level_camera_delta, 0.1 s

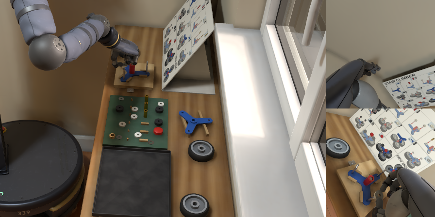R -56 978 1435, 1 100 3, 87 -2 49, 7, tips 17 31 106, 18 61 108, 6 43 69, -10 41 61, -21 40 55. L 102 501 1656, 0 100 0, -97 0 -24, 96, tips 15 12 123, 21 -106 124, 4 -106 125, -13 -107 122, -28 -104 102. Camera 1815, 5 63 78, 100 -8 0

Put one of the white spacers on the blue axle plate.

R500513501500500500497t500501499i500498499m500500500r500500500l501500501 L500500500
